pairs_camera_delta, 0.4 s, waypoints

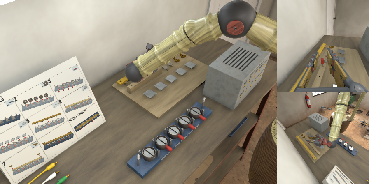R 94 -168 1315, 38 -32 87, 91 28 -30, 30. Base. Camera 1740, 0 -74 -67

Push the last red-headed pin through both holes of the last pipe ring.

position x=-3 y=+18 z=+25 grip=-6 | base forward=+0 left=+0 turn_left=+0.0
